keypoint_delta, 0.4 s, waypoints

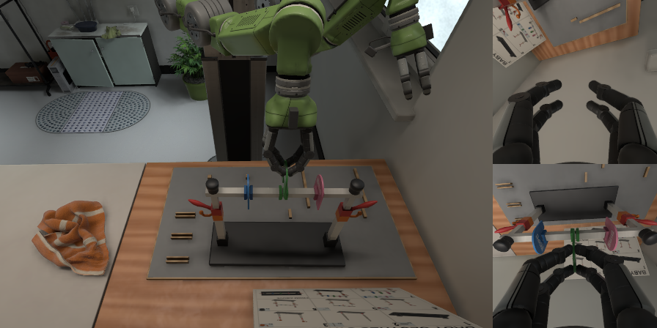R 74 413 356, -1 95 -32, 100 0 -5, 0, tips 18 -8 145, 18 6 145, -18 7 145, -18 -7 145. L 412 379 572, 36 82 -45, 42 29 86, 40, tips 18 28 146, 18 -28 146, -18 -27 146, -18 28 146. Base. Camera 786, -1 75 66, 100 2 0

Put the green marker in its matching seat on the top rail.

R501516500500500501500500501t500514493i500480489m500479489r500521489 L500499501498499495501502503t500500500i500500500m500501500r500500500 B500500500
